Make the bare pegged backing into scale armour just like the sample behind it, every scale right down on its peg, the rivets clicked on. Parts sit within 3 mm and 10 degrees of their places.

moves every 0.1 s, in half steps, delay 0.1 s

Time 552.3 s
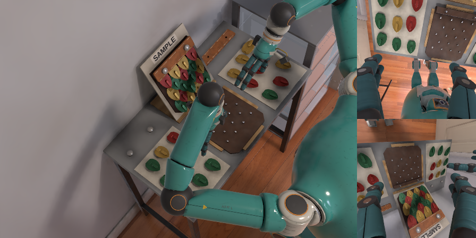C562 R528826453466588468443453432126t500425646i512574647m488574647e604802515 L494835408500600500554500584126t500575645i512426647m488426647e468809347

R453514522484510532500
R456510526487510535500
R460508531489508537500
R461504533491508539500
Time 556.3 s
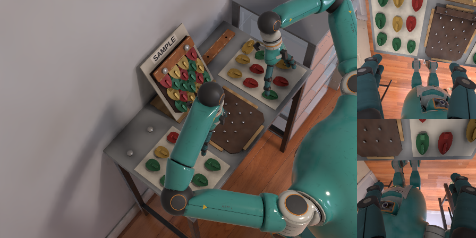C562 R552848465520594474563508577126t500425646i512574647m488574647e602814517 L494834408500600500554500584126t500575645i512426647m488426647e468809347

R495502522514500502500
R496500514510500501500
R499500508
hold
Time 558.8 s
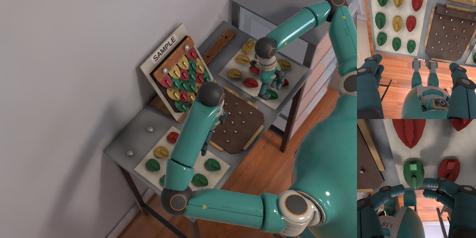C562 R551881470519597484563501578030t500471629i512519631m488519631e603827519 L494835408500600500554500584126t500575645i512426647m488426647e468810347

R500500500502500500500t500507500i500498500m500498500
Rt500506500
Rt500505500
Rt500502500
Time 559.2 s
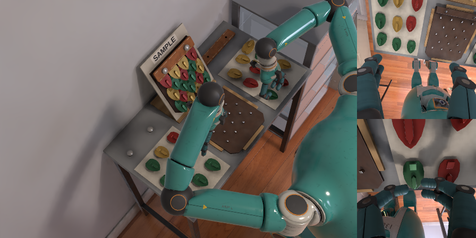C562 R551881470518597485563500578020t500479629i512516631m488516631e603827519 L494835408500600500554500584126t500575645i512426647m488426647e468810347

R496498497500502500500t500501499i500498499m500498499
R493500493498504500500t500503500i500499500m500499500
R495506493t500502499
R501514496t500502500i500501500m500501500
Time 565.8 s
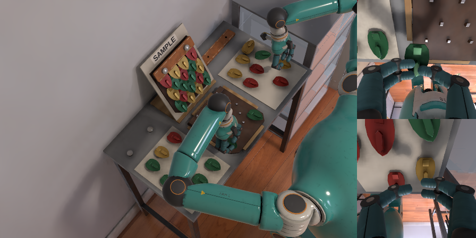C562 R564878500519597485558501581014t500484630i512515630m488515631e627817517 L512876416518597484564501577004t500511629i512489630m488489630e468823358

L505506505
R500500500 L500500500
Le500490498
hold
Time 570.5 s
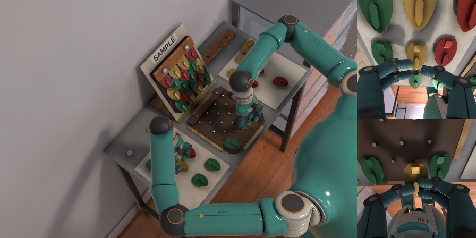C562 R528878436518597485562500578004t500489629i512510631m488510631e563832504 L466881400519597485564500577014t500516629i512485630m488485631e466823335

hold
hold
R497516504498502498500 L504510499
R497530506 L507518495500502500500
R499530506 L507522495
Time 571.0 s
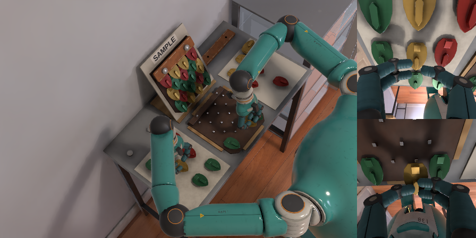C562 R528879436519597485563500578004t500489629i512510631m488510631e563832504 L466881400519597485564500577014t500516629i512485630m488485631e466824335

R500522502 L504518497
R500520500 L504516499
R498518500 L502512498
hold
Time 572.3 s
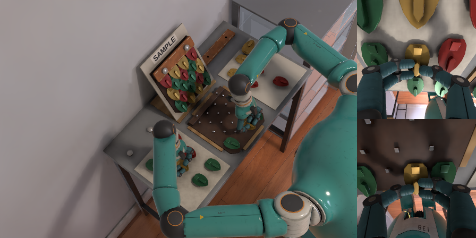C562 R528885437519597484563500578007t500487629i512511631m488511631e564836504 L467886399519597485564500577007t500513629i512489631m488489631e466826334

R510460515 L517452508t500488491i500508494m500508494
R524458531i500502500 L536454519t500488492i500509494m500509494
R543460556500498500500 L568460537t500488493i500511495m500510495
R558468576 L594468551
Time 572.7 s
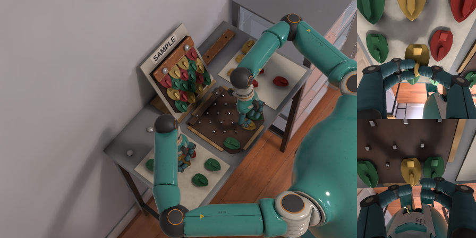C562 R530878440519597484563500578014t500484629i512515631m488515631e567832507 L471878401519597485564500577005t500512628i512490630m488490630e466822335

R565482587 L605480557500498500500e502488559
R567494590 L607492557t500488492m500510494
R567504588e617476530 L606500555
R565512587502498500500 L606504555
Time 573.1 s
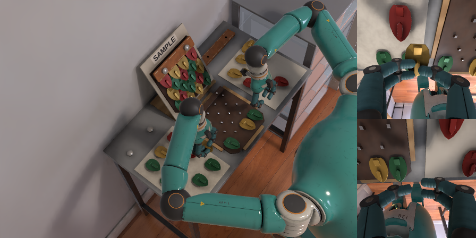C562 R543873458519597484563501578015t500483629i512515631m488515631e588827516 L492873412518597485564500577004t500512629i512490630m488490630e467820348

R565520587 L605510557
R563526583 L600518554500498500500
R550528565 L577522541
R531524542 L551522527
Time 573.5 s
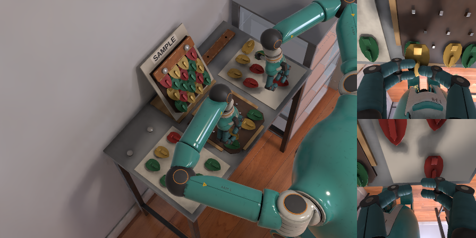C562 R557877477518597485562501579015t500483629i512515631m488515631e614822519 L514875424518597485563500577004t500512629i512490630m488490630e471822366

R513514520 L522514513
L508506503
hold
hold
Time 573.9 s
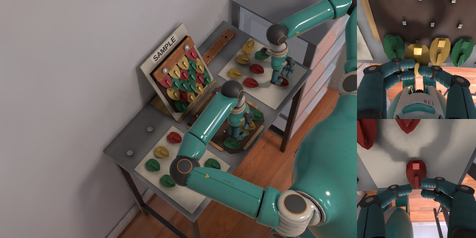C562 R562880483518597485562501579015t500483629i512515631m488515631e621820518 L521878428518597485563500578004t500512629i512490630m488490630e473823372

R500508500500502500500 L496512503500498498500
R502518498 L496526503500496498500
R502522498500502500500 L496528501
R503518496 L500522500
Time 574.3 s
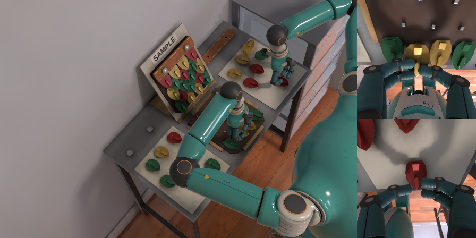C562 R562882483518597485563500578015t500483629i512515631m488515631e621821518 L521881428520597485562499579004t500512629i512490630m488490630e473825372

R503516496 L500520502
R502512498 L500518502
hold
R500502500 L500504500
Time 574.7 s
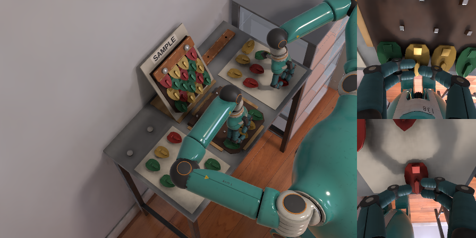C562 R562886482518597485563500578015t500483629i512515631m488515631e621822518 L521885428520597485562500579004t500512629i512490630m488490630e473828372

hold
hold
R500502500t500505500i500496500m500495500 L500500500t500491494i500508495m500508496
R502504500t500506500i500495500 Lt500497499i500503499m500503499
R502504500i500495500m500495500 L500498500t500501500i500499500m500499500
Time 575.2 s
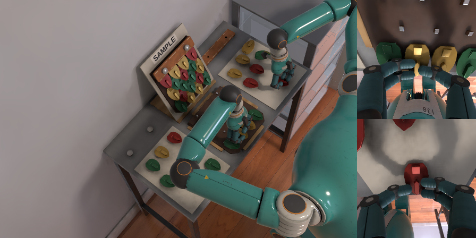C562 R562886482518597485563500578015t500483629i512515631m488515631e621822518 L521885428520597485562499579004t500512629i512490630m488490630e473828372

R500500500t500501500i500495500m500495500 L500494500t500502500i500498500m500498500
R500482500t500501499i500498499m500498499 L500484500t500503500i500496500m500497500
R498462498t500506495i500494496m500494496 L498470498t500503500m500496500
R489452488t500512492i500492494m500491494 L488460486i500497500e496470487
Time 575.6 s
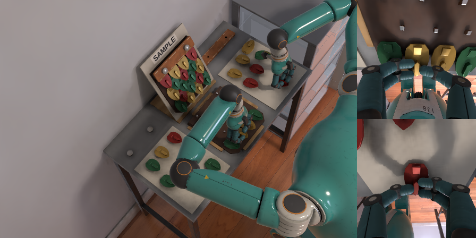C562 R562885482518597485563500578006t500487630i512511631m488510632e621821518 L521884428520597485562499579009t500514629i512488631m488488631e473827372

R477454477t500509494i500494496m500494496e467498504 L474458470
R454462455t500509495i500493496m500493496e430512509 L453462447500502500500
R436470439e398522504 L435468427500504500500
R429484430i500492496e385526497 L426484417498504500500
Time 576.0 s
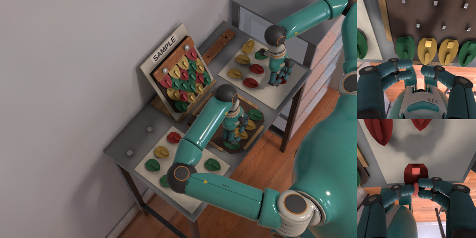C562 R557875477518597485563501578005t500488629i512510630m488510630e614821519 L515875422519597486562499578014t500516629i512485631m488485631e470821364

R429494430t500510495m500492496 L427496415498504500500
R428498432 L426504417500504500500
R428502432t500510494 L426512417500504500500
R429508430i500491495m500491495 L426520417498504500500
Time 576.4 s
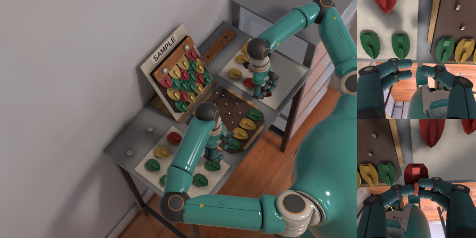C562 R544873464519597485563500578005t500488629i512510631m488510630e590827517 L501873406519597485564499577014t500516629i512485631m488485631e466820342

R432516432t500510493 L430528422498504502500
R446520448 L446528438
R464520467t500511493 L465524459500502500500
R484514486i500490494m500490494 L484514482
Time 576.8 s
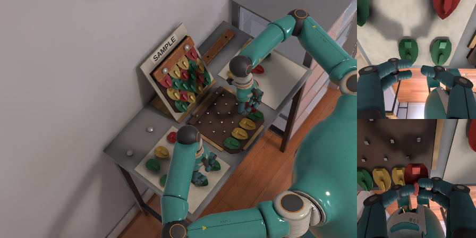C562 R528876448519597485563500578004t500489629i512510631m488510631e570831509 L485879388518597484566500575014t500516629i512485631m488485631e468822323

R497506496t500512492
Ri500489494
Rm500489494
R500502502 L500502500
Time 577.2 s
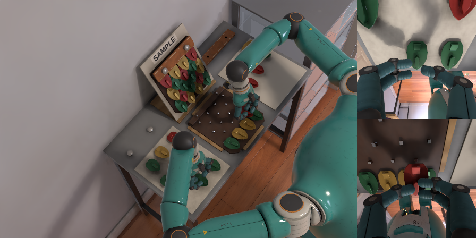C562 R526878446518597485563500578004t500489629i512510631m488510631e568832507 L483881385519597484567499575014t500516629i512485631m488485631e469822320

R497514504500496502500 L500508500500496502500
R497528506500492500500 L504516501500492502500e500498498
R497530506500492500500 L504520499
R498524502 L502518498
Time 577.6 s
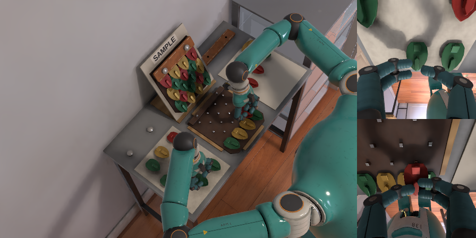C562 R526881447518597485561500580004t500489629i512510631m488510631e568834507 L484882385518597484565500576014t500516629i512485631m488485631e469822320

R500520500 L502516498500498500500
R500518500 L502512498
hold
L500502498
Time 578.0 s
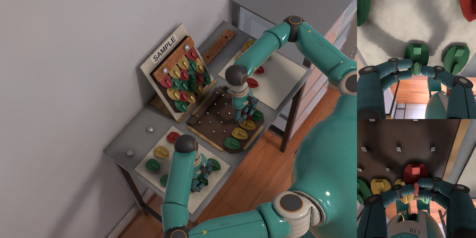C562 R526885447519597486559501581004t500489629i512510631m488510631e568837507 L484885385518597485563500577014t500516629i512485631m488485631e469823320

R500502500
hold
Rt500510494i500491495m500492496 Lt500495501i500504500m500505500
R500500500t500503498i500497498m500497498 L500502500t500494501i500505500
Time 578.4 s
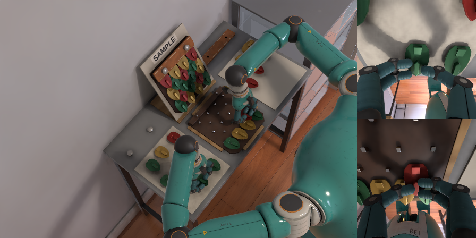C562 R525886447518597486559501581004t500489629i512510631m488510631e568837507 L484886385518597485563500577014t500516629i512485631m488485631e469823320

Rt500499500i500501500m500501500 L500504500t500495500i500505500m500505500
R500498500t500498500i500502500m500502500e500490500 L502506500t500501500i500505500
R500496500t500497500i500504500m500503500 L500502500t500498498i500502499m500503498
R500484500t500496500i500504500m500504500 L500484500t500493495i500506497m500506496
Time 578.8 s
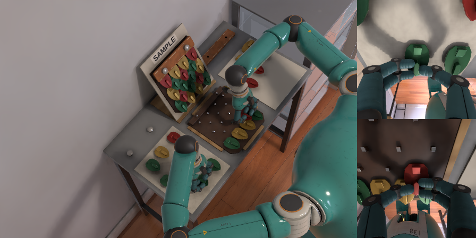C562 R525885447518597486559501581008t500487629i512512631m488512631e568836507 L484886385518597485563500577007t500513630i512489631m488489631e469823320

R501470504 L504464503t500487491i500509494m500510494
R506458519500496500500 L510452513t500487491m500510494
R511458538500492500500 L520454529t500487492i500510494m500511495
R521460569500486500500 L535460553
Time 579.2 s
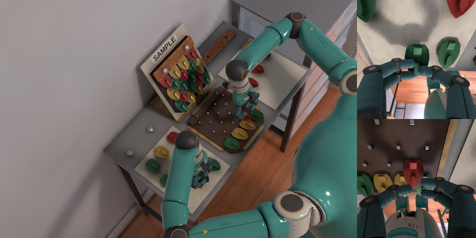C562 R526879450519597486558501582015t500483629i512515631m488515631e569833508 L486879387518597485563500577004t500511629i512490630m488490630e469821321

R531466597500482500500e570458534 L548468575i500511494
R536480610500478500500e580456533 L555480586m500511494
R536492610500478500500 L557492584
R534498608500478498500 L557500582e505502600
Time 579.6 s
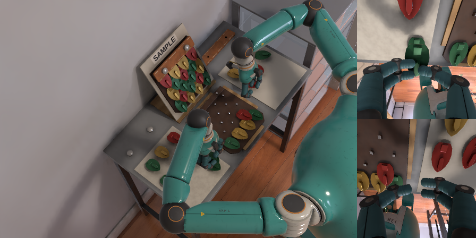C562 R532873467520597488548501588015t500483629i512515631m488515631e583825514 L494873400518597485563501577004t500511629i512490631m488490630e466820337

R534502609500478498500 L557502584e511500598
R534506609502478500500 L555500584e517496595
R536512610502478500500 L555502584
R534520609502478500500 L555510584
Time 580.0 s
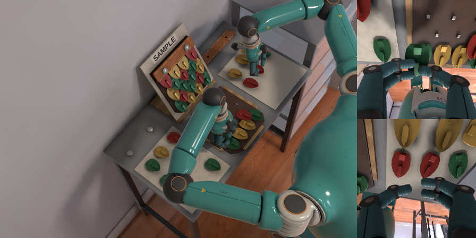C562 R540874494522597492531501595015t500483629i512515631m488515631e598823518 L508873421518597484563501577004t500511629i512490631m488490630e469820358

R532528605500478500500 L554518580
R525528582500482500500 L540522562
R517524553502488500500 L527522540
R509514523 L512514518
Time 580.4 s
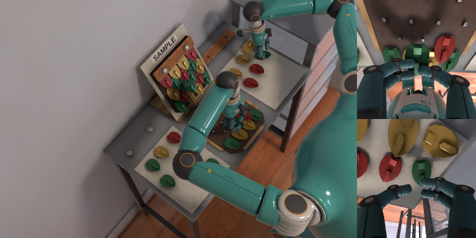C562 R546879514523597495518501598015t500483629i512515631m488515631e607823519 L518877436518597484563501577004t500511629i512490631m488490630e475822376

R501504506 L503504504
L500500500
hold
R500502500 L500502500500498498500
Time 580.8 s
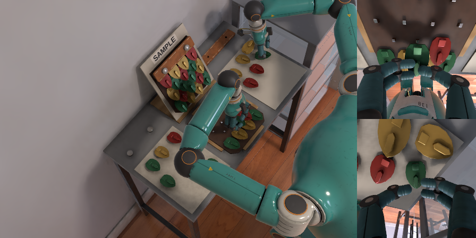C562 R547880516523597496516500599015t500483629i512515631m488515631e609823519 L519878437518597485563500577004t500511629i512490631m488490630e476823379

R502510498500502498500 L497512504500496498500
R506518497 L495524505500494500500
R506522497 L497526504
R506520499 L500524500
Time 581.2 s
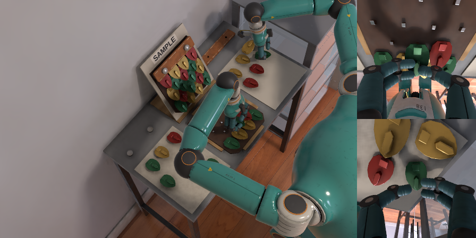C562 R548883515524597496517500599015t500483629i512515631m488515631e609824519 L518881438519597485561500579004t500511629i512490631m488490630e476825379

R504514501 L500520500
R502510500 L500518500
hold
R500504498 L500504500
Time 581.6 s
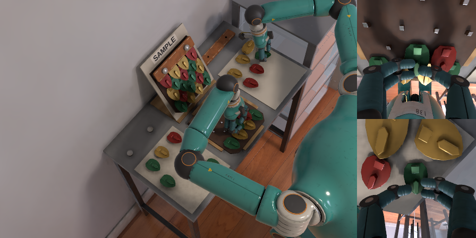C562 R548886515524597496517500599015t500483629i512515631m488515631e609825519 L518886438519597485561500579004t500511629i512490630m488490630e476828379

hold
R500500500
hold
Lt500488493i500511493
hold
hold
R500500502
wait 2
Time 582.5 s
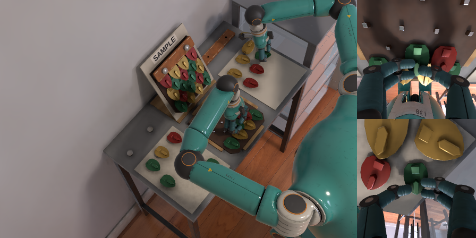C562 R548886515524597496517500599015t500483629i512515631m488515631e609825519 L518886438519597485561500579004t500511629i512490630m488490630e476828379

hold
R502502498t500506501i500495500m500495500 L500500500t500494497i500506497m500506497
R502504498 Lt500499500i500501500m500501500
R500504500t500505500i500495500m500494500 L500498500t500502500i500499500m500499500
R500500500t500499500i500495500m500497500 L500494500t500503500i500497500m500497500
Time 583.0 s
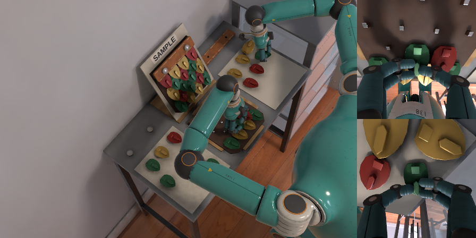C562 R549886515524597496517500599007t500487630i512512631m488512631e610825519 L518885438519597485561500579005t500512630i512489631m488489631e476828379

R500482500t500504497i500496498m500496498 L500484502t500504499i500496499m500496499
R499462496500502500500t500509493i500493495m500493495 L498470500i500496500
R492452483500504500500t500514490i500491493m500490493 L489460492t500502500m500497500
R483454461500508500500e482486500 L476458485500502500500
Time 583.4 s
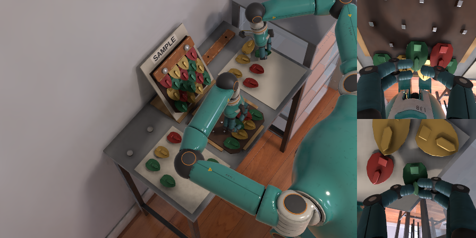C562 R548883515524597496518500598005t500488629i512510631m488510631e610824519 L518882438519597485561500579012t500516629i512486630m488486630e476826379

R465460431500514500500t500513492i500490494m500489494e462488499 L453464473
R452466405500520500500 L436472465500504500500e478480451
R448480390500524500500 L427484460500504500500
R448492390498524500500 L427494460500504500500
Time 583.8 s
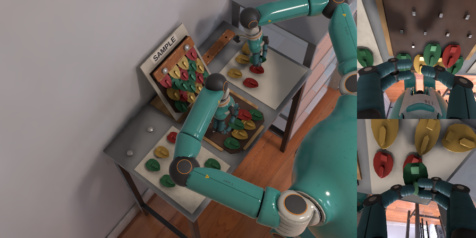C562 R540873498523597493529500596004t500488629i512510630m488510630e602822519 L507874432518597485563500578015t500517629i512485631m488484630e473822371

R448500390498524500500 L427500458
R446500392500524500500 L427500458500504500500
R446500390500524500500 L427504460500504500500
R448502390498524500500 L427510460500504500500
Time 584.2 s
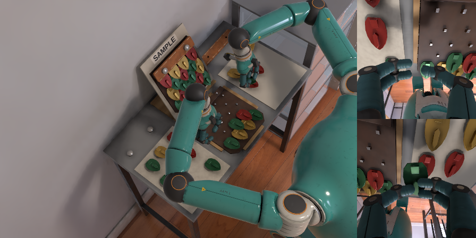C562 R529873474521597490546499589004t500488629i512510630m488510630e585825515 L491874423519597485565499576015t500517629i512485631m488484630e469821359

R448510392498524502500 L427520460500504500500
R449518396500522502500 L430526462
R460522420500516500500e440508464 L445528470498502500500
R475522446498512500500 L464524481
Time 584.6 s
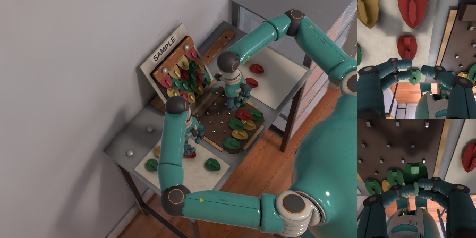C562 R518875451519597486560500580004t500488629i512510630m488510630e567828507 L476878414519597485566499575015t500517629i512485631m488484630e467823350

R489514476 L485514492500502502500
R497506494500502502500 L496504497
L500500500
hold
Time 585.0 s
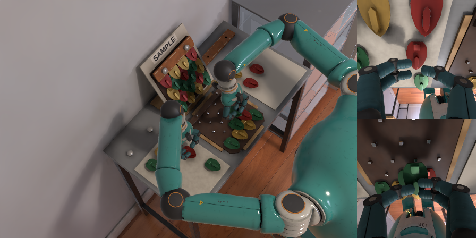C562 R516878447518597485563500578004t500488629i512510630m488510630e562829504 L473881412518597484567500574015t500517629i512485631m488484630e466825347

R500502500 L500502500
R500516502 L502510498500498500500
R499530504498500498500 L504518497
R499530504 L504520497500498500500
R500524502 L504520497
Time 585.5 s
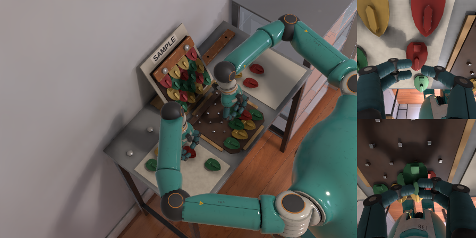C562 R516881447519597484563500578004t500488629i512510630m488510630e563831504 L473883412518597484567500575015t500517629i512485631m488484630e466826347

R498520500 L502516498
R498518500 L502512498
R500510500
hold
